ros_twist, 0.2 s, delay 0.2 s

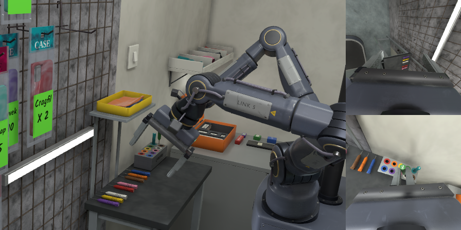R 616 -174 149, 71 5 -71, 38 -87 32, 12. L 372 432 290, 50 -2 -87, 86 7 50, 110. Base. Camera -66 1416 713, 36 -89 -28, -91 -40 10

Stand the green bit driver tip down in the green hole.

right_twist: {linear: {x: 0.059, y: -0.044, z: -0.012}, angular: {x: 0.47, y: 0.02, z: -0.47}}
right_gripper: {position: 0.010}
left_twist: {linear: {x: 0.000, y: 0.000, z: 0.000}, angular: {x: 0.00, y: 0.00, z: 0.00}}
left_gripper: {position: 0.110}
cmd_vel: {linear: {x: 0.000, y: 0.000}, angular: {z: 0.00}}
